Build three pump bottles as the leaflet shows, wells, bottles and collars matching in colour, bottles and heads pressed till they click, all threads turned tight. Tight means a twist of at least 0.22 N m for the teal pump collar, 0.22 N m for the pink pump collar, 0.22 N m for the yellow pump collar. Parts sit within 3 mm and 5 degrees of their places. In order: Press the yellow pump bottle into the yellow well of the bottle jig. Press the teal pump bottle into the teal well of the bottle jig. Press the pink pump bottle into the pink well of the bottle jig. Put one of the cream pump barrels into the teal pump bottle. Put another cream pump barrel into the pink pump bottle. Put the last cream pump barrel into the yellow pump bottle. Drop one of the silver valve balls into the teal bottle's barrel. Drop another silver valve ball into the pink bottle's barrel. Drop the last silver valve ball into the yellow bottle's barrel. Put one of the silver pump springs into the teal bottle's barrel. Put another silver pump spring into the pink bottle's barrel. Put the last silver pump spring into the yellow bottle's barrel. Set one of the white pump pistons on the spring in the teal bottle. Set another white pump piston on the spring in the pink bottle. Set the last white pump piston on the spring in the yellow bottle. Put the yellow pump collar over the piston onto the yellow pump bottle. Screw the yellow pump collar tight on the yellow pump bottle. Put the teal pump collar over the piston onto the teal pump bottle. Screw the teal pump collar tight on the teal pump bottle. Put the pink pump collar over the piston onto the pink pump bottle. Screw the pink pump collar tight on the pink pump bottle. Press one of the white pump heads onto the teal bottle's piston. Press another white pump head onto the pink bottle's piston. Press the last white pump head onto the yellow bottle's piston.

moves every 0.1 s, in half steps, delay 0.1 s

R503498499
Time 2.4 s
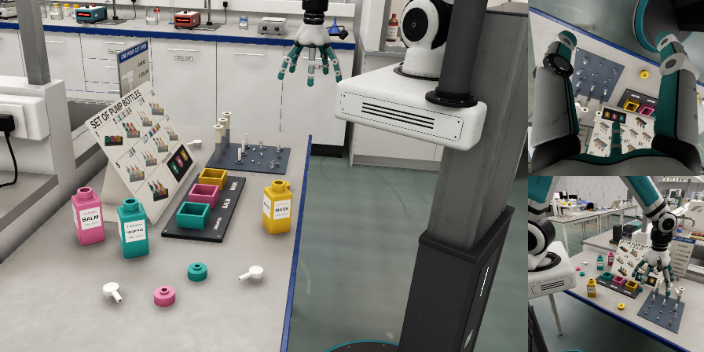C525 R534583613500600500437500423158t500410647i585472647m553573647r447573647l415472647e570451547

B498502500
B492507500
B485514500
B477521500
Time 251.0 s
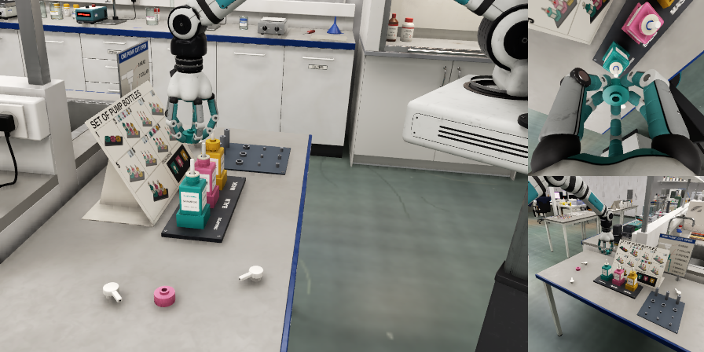C525 R457599516500600500591500458035t500475646i524492646m515521646r484521646l475492646e544483498

hold
hold
R502518501
R504540502
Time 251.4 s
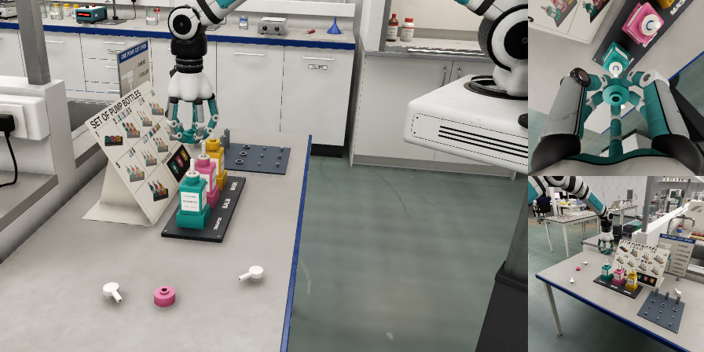C525 R458599516500600500591500458035t500475646i524492646m515521646r484521646l475492646e544483498

R504552502499500502500
R502552501
R504542502
R504532502499502502500
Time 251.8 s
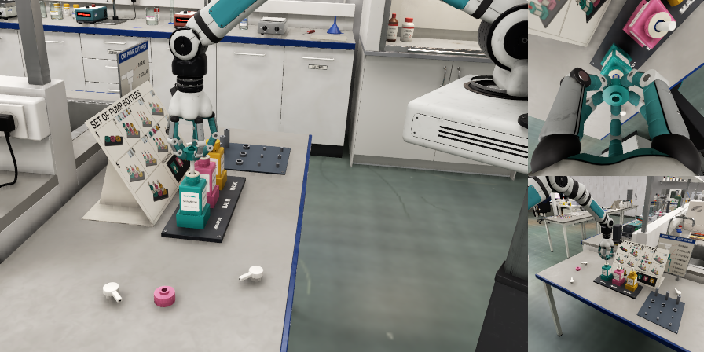C525 R458611516500600500591500458035t500475646i524492646m515521646r484521646l475492646e541489499

R503524499
R503520499
R503510499
hold
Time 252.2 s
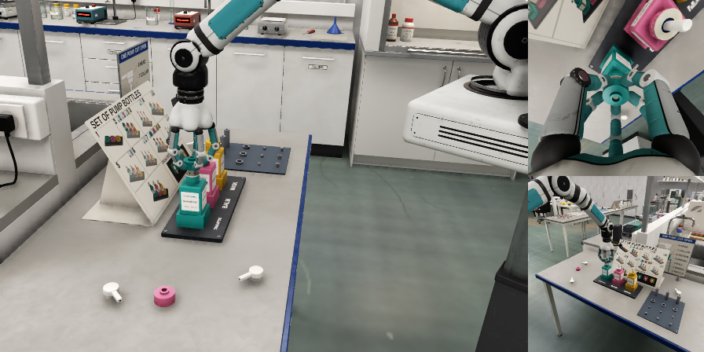C525 R457616516500600499591500458035t500475646i524492646m515521646r484521646l475492646e539493500

R504498500i485505493m490486492l519506490
hold
hold
R502508501
R504520502
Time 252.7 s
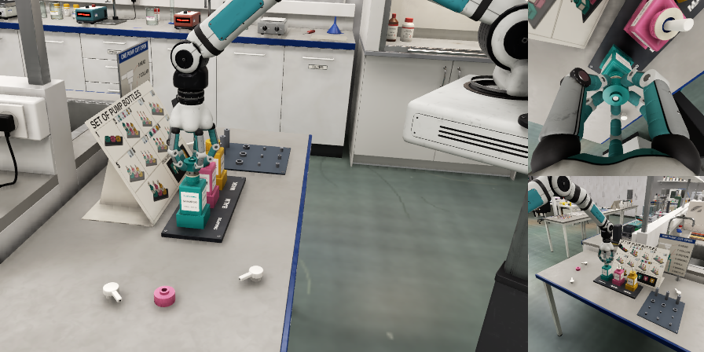C525 R458617516499600499591500458035t500475646i524492646m515521646r484521646l475492646e539493500

R504520502
R502514501
R503512499
R503514499500506500500
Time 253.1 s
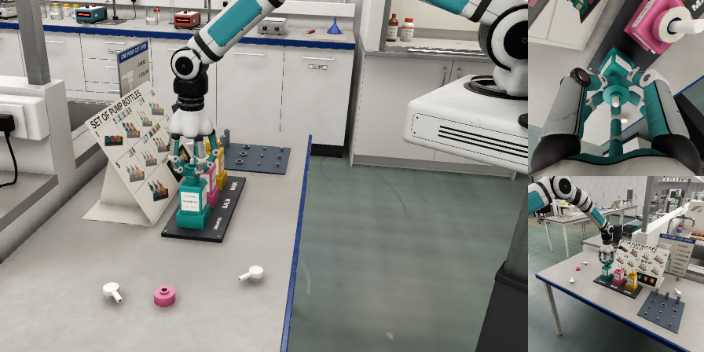C525 R457620516499600499591500458035t500475646i524492646m515521646r485521646l476493646e538495500

R504514500500544500500
R504514500500584500500
R504512500501598498500
R504512500501600498500i483507491m487487491r506485493l517504492
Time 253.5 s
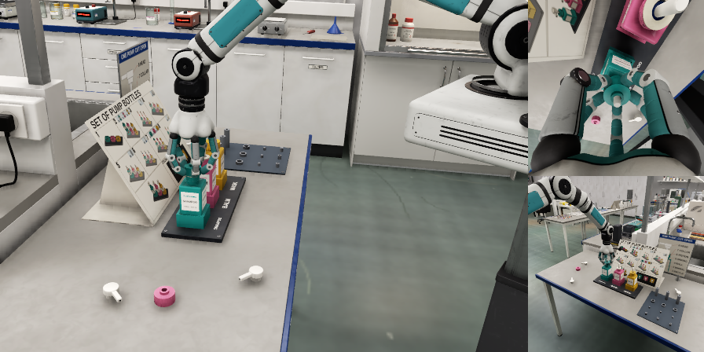C525 R457621516498600499572500431035t500475646i525491646m517520646r487521645l477494645e537496500

R504514500500602500500
R504512500500602500500
R504504502501600498500
R504502500500600500500
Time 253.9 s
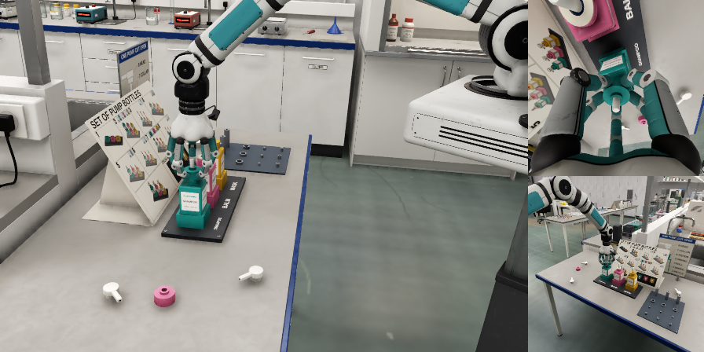C525 R458622516498600500514500401035t500475645i524492646m516521646r485521645l476493646e537496500

R504502500500600500500
R504502500500600500500
R503502499500600500500t500511495i484505492m488487492r508484492l518503491
R502502501500598500500
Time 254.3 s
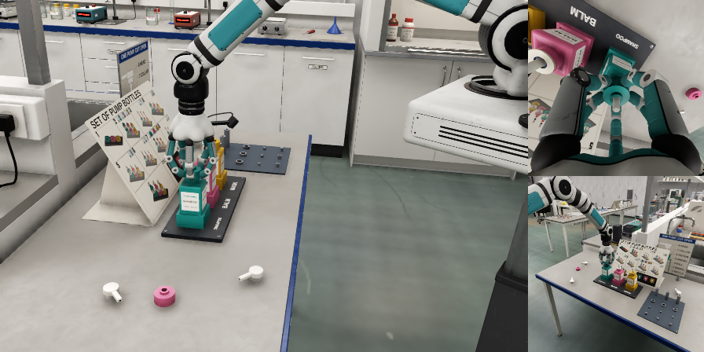C525 R458622516499600501434500425035t500475645i524492646m515521646r485521646l476493646e537496500

R504502502500600500500
R504502502502602501500
R502502501502602501500
R502502501499604502500
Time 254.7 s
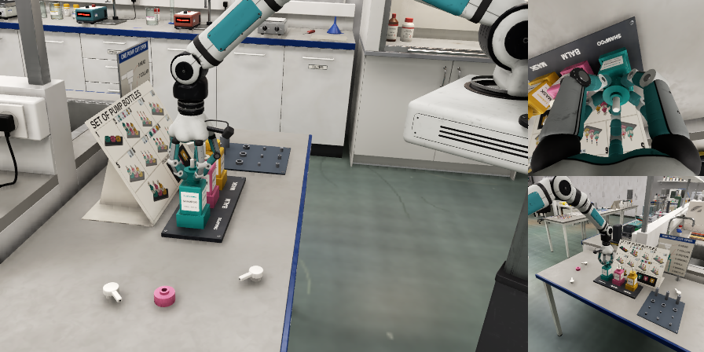C525 R458622516500600501400500492035t500475646i524492646m515521646r485521646l476492646e537497499

R504502502499604502500
R504502502500604500500r509486493l518506491
R502502501500606500500
R502502501500606500500
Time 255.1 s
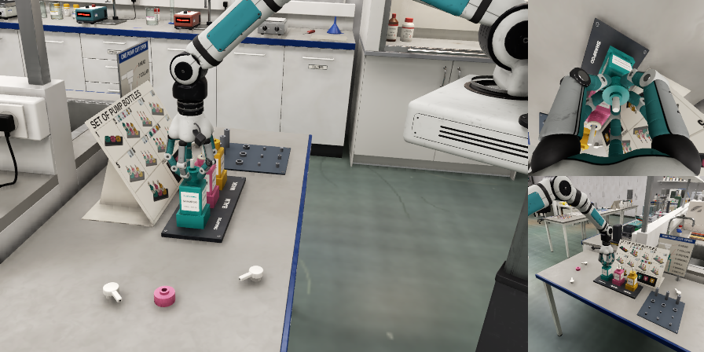C525 R458622516501600501424500565035t500475646i524492646m515521646r484520646l475492646e537497499

R504502502500604500500
R504502502500604500500
R504502502500604500500
R504502502500604500500
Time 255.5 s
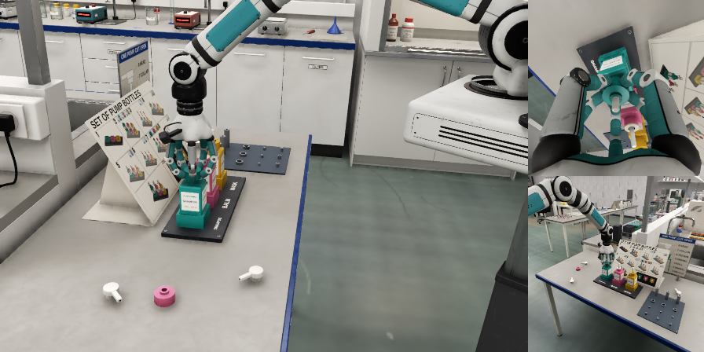C525 R458623516501600500494500600035t500475646i524492646m515521646r484521646l475492646e537498500

R504502502500604500500
R504502502500604500500
R504502502502606501500
R504502502502606501500
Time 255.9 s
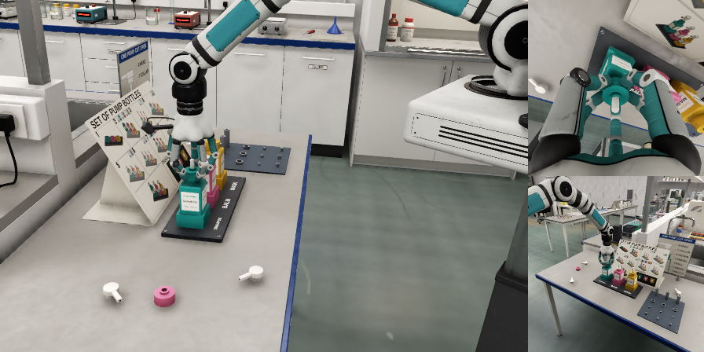C525 R457623516501600499559500581035t500475646i524492645m514521646r484521646l475492646e537498500

R504502502500604500500
R504502502500594500500i485505493m490487493r509485492
R504502502500556500500
hold
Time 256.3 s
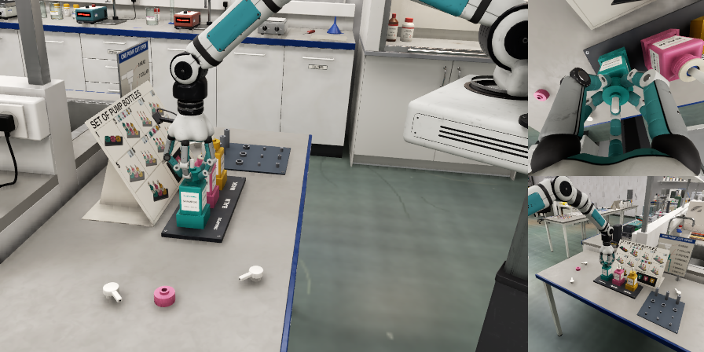C525 R458623516500600499600500507035t500475646i524492645m514521646r484521646l475492646e537498500

hold
Rt499511495i486504493m491487493r509486492l518505491
R502502501500500500500t500505498i493502497m495494497r505493497l509502496
Rt500499500i499500500m499500500r500499500l501500500
Ri501500500m500501500r499500500l499500500
Rt500499500r499500500
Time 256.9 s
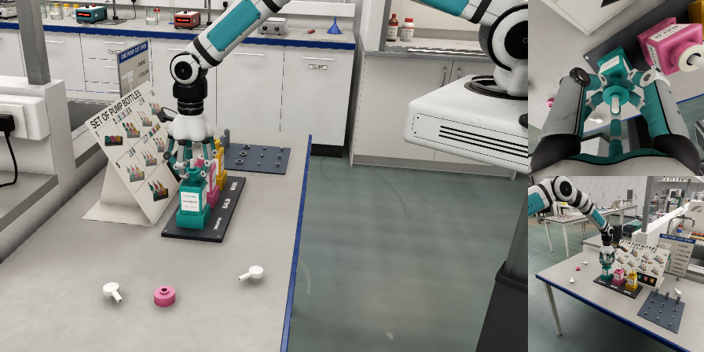C525 R457623516500600499600500499037t500474646i524492646m515521646r484521646l474492646e537498500

Rt500499500i501500500m501500500r500500499
Rt500498500i502499500m501501500r500501500l499500500
Rt500497500i503499500m502502500r499502500l498499500
Rt500498500r499502500l497499500
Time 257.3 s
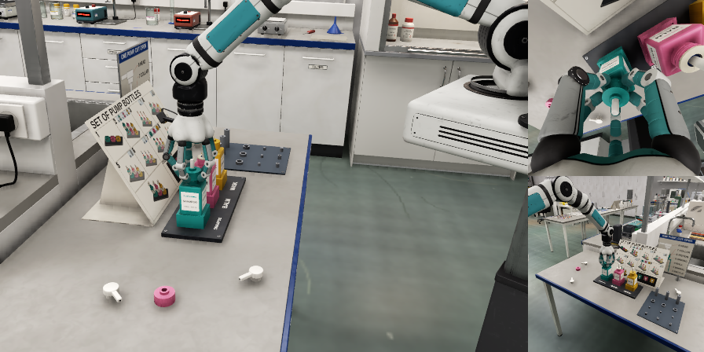C525 R457623516500600499600500499041t500472646i526492646m516523646r482523646l472492647e537498500

Rl499499500
Rt500499500i502499500m501501500l499499500
R504496500500472500500t500498500m501501500r500501500l499499500
R504496500500428500500i502499501m501501500
R503496499500402500500t500499501m501501500
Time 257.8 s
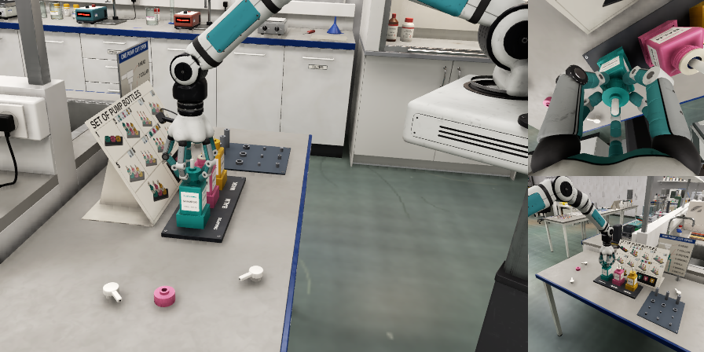C525 R458623516500600499600500508045t500469646i529491646m517525646r481525646l470491647e537498500

R503496499499396502500r500501500
R502498501499396502500
R504496502502396501500
R504496500502396501500
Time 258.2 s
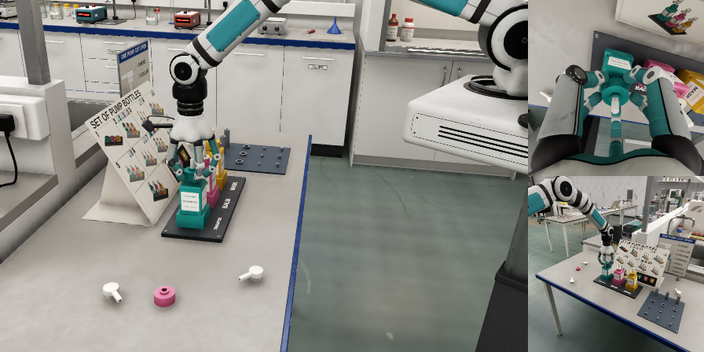C525 R457623516501600499566500575047t500468647i530490647m518526646r482526646l470490647e537498500

R503496499500398500500
R503496499500398500500
R503496499500400500500
R504496500500400500500
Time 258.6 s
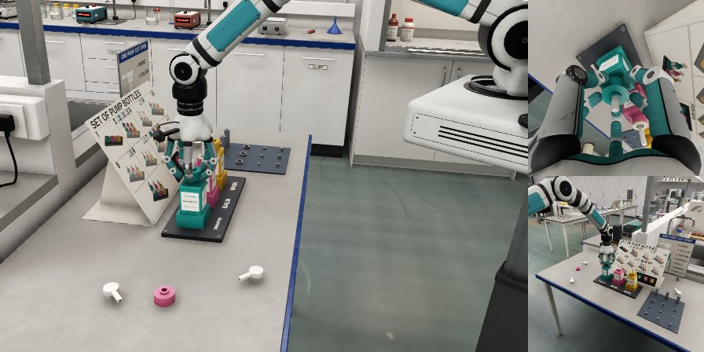C525 R458623516500600501492500600047t500468647i530490647m518526646r482526646l470490647e537497500

R504498500500400500500
R504498502498400499500
R504496502498400499500
R503496499499400502500
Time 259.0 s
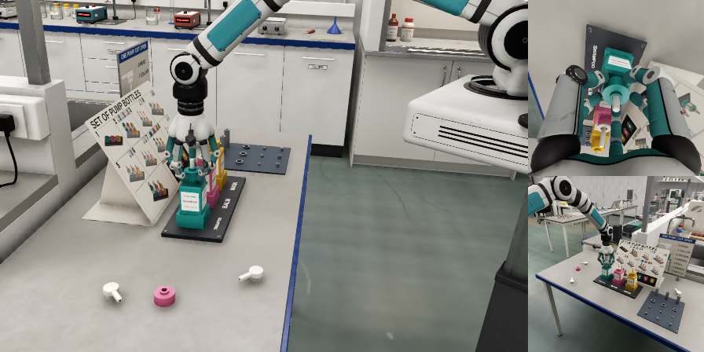C525 R458623516500600500425500566047t500468647i530490647m518526646r482526646l470490647e537497500

R503496499499400502500
R503498499500400500500
R502498501500400500500
R504498500500400500500
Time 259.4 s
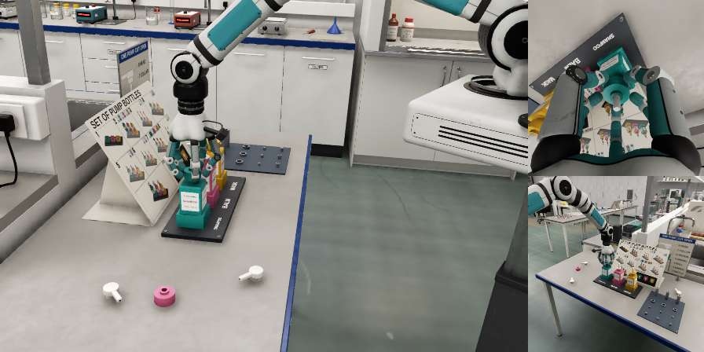C525 R458622516500600500400500495047t500468647i530490647m518526646r482526646l470490647e537497500

R504498500500400500500
R503498499500400500500
R502498501502400501500
R502496501502400501500
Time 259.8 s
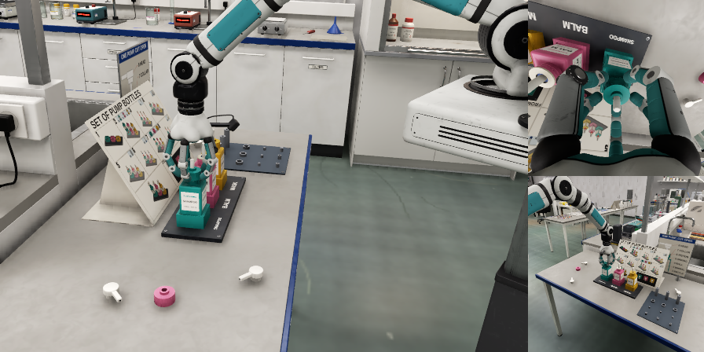C525 R458622516500600500425500434047t500468647i530490647m518526646r482526646l470490647e537497500

R504496500500400500500
R504498500500400500500t500501500
R504498500500426500500t500504500i496501500m498497500r502497500l504501500
R503498499500468500500t500506500i495502500m498496500r502496500l505501500
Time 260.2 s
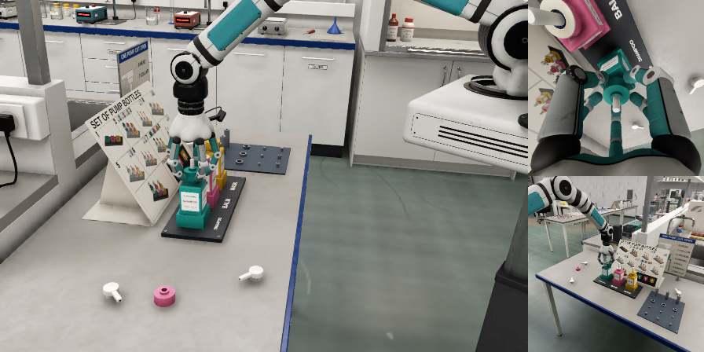C525 R458622516500600500502500400047t500469647i530490647m518526646r482526646l470490647e537497500

Rt500506500i495502500m498496500r502496500l505501500
Rt500505500i495502500m498496500r503496500l505502500
Rt500501500i496501500m500501500r503496500l504502500
Rt500504498i495501498m497497498r503497498l504502498
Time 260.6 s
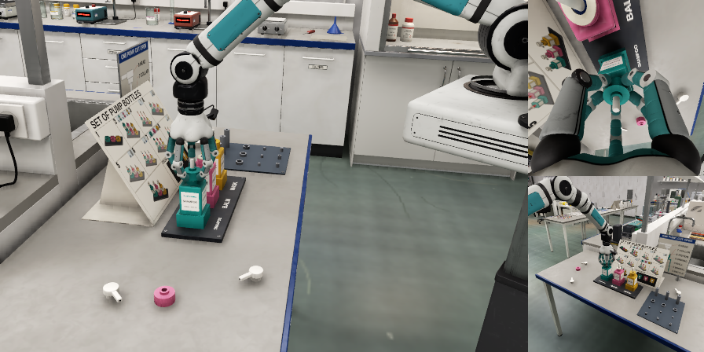C525 R458622516500600500516500401039t500474647i526492647m517523647r483522647l474491647e537497500

Rt500509496i489504494m493490495r506491495l511503495
Rt500513494i484505491m490486492r509487492l515505492
R502496501500526500500t500510495i488504494m493489495r507490494l512504494
R502496501500568500500i488504494r508490494
R503498499500594500500m492489494r508489494l512503494
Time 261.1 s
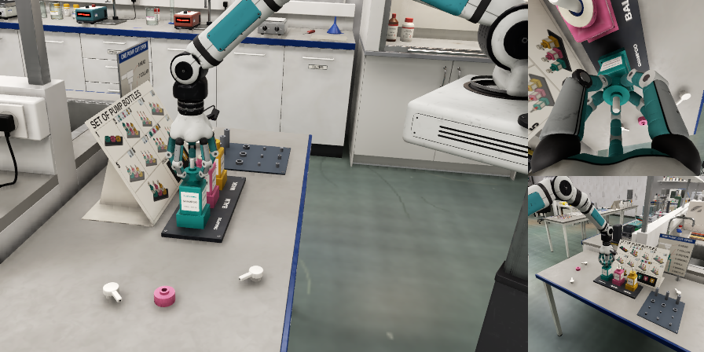C525 R458623516500600500508500400036t500476647i524492646m516522646r484521646l476492646e537497500

R503498499499600502500t500511495i485505493m490488493r508488493l514503493
R503496499499600502500t500512494i484506491m489487492r509486492l516504492
R502496501500600500500t500513494i483507491m489486492
R502496501500600500500r510486492
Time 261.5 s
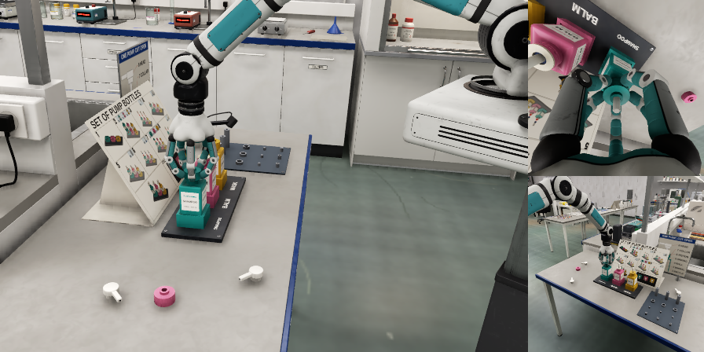C525 R458623516500600500447500415036t500475646i524492646m516521646r485521646l476492646e537497500

R502496501500600500500
R502496501500600500500
R502496501502600501500
R502496501502602501500
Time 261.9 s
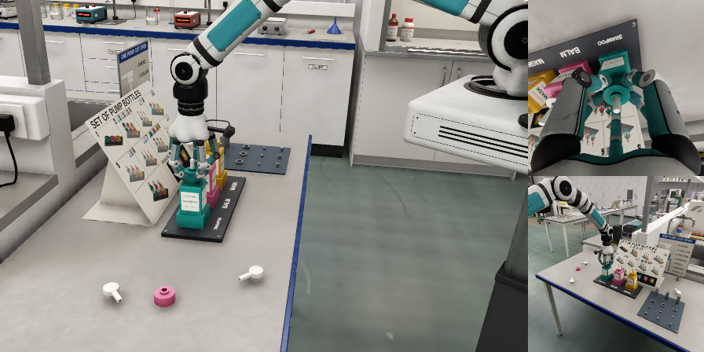C525 R458623516500600500401500486036t500476646i524492646m516521646r485521646l476492646e537497500

R502496501499602502500
R501496503499600502500
R501496503500600500500
R501496503500600500500
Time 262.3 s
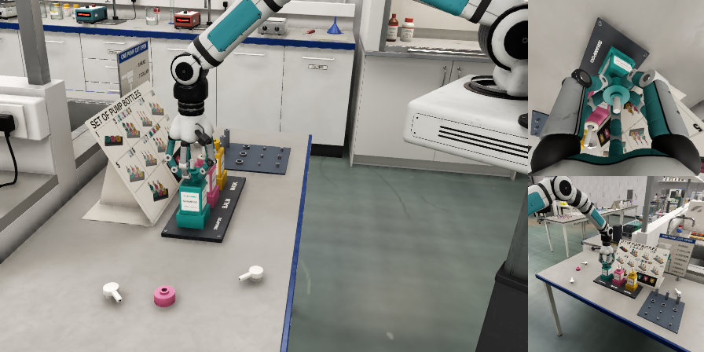C525 R458623516500600500420500559035t500475646i524492646m516521646r485521646l476492646e537497500

R501496503500600500500
R503496504502600501500
R503496504502600501500
R503496504499600502500
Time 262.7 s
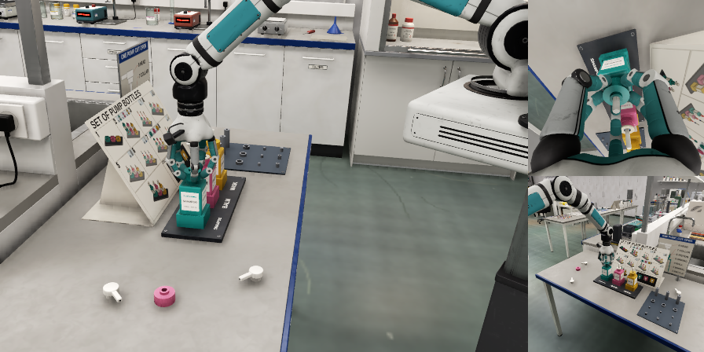C525 R458623516501600500474500597035t500475646i524492646m516521646r484521646l476492646e537497500

R503496504499602502500
R504496502500602500500
R504496502500600500500
R504496502500600500500
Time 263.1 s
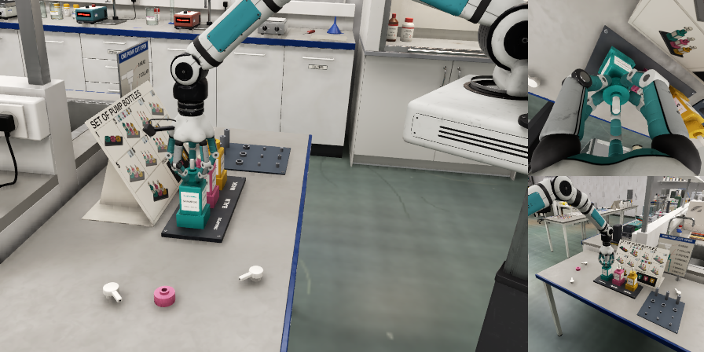C525 R458623516500600499549501587035t500475647i524492646m516521646r484521646l476492646e537497500

R504496502500600500500
R504496502501600498500
R504496502501584498500
R504496502502546501500
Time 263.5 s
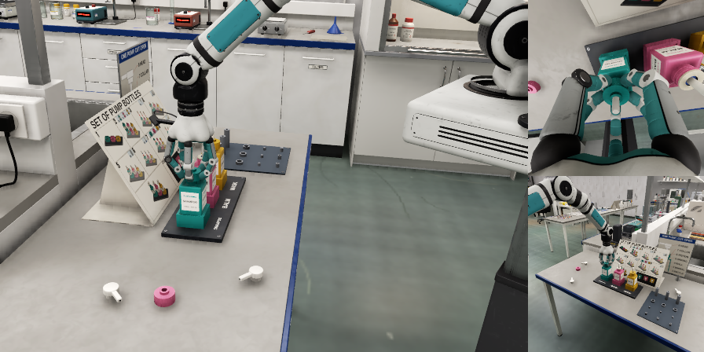C525 R457623516500600500598500519035t500475646i524492646m516521646r484521646l476492646e537497500

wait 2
Rt500511495i486506493m491488493r509488493l514505493
Rt500505498i494502497m496495497r504495497l506502497
Rt500499500i501500500m500500501r500501500l500499500
Rm501500500
Rt500499500i501500500m501500500r500501500l500500499
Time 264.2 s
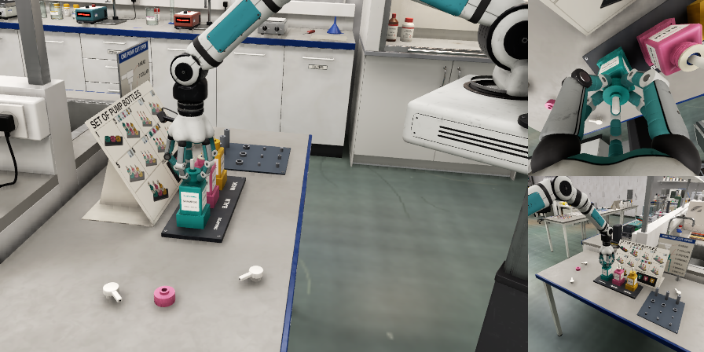C525 R457623516500600500600500498037t500475647i524492646m516522646r483521646l475492646e537497500

Rm501501500l500500499
Rt500498500i502499500m501502500r499501500l498500500
Rt500495500i504499500m503504500r498504500l496499500
R504498500m502503500r497504500l495499500
Ri503499500r499503500l497499500
R503498499500498500500r500501500l499500500
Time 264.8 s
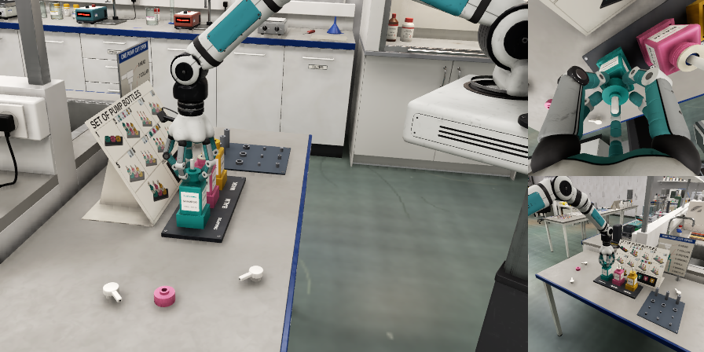C525 R458623516500600500600500499047t500469647i528491646m519525646r481525646l470490646e537497500

R503498499500466500500r501499500
R503498499500424500500
R503496499500404500500
R502496501500400500500
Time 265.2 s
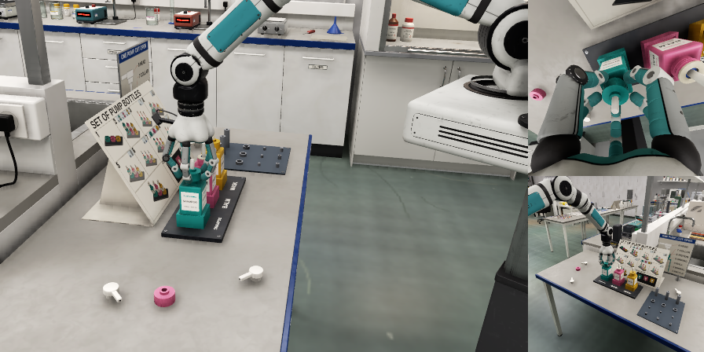C525 R458623516500600500596500527048t500468647i530490647m519526647r481526646l469490646e537497500

R504498502500400500500
R504498500500400500500
R504498500500400500500
R503496499500400500500
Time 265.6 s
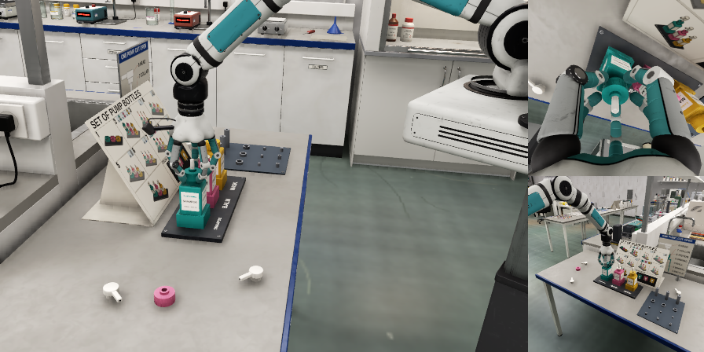C525 R458623516500600500558500581048t500468647i530490647m519526647r481526646l469490646e537497500

R502498501500400500500
R502498501500400500500
R504498502500400500500
R504496500500400500500
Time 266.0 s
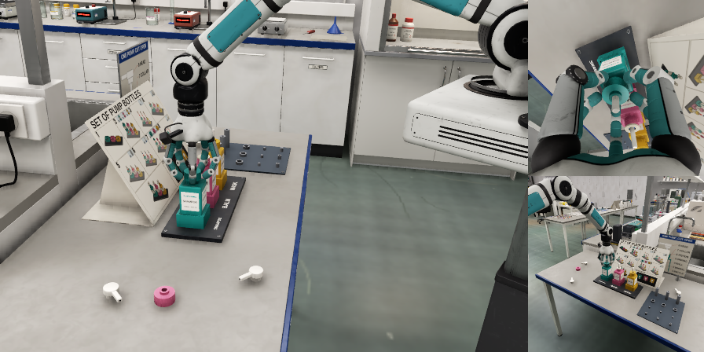C525 R458623516500600500476499597048t500468647i530490647m519526647r481526646l469490646e537497500

R503496499500400500500
R503498499500400500500
R503498499500400500500
R502498501500400500500
